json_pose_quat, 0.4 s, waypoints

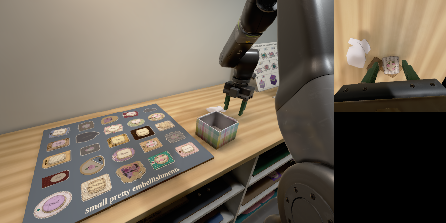R 501 -350 49, 2 2 -100, -98 -22 -3, 60. Base. Camera 84 215 403, 77 -41 -49, -48 -88 -1
{"arm": {"position": [0.501, -0.350, 0.049], "rotation": [0.014, -0.781, 0.624, -0.004], "gripper": 0.060}, "base": [0.000, 0.000, 0.000]}

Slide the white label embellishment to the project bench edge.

{"arm": {"position": [0.502, -0.353, 0.030], "rotation": [0.013, -0.781, 0.624, -0.007]}}
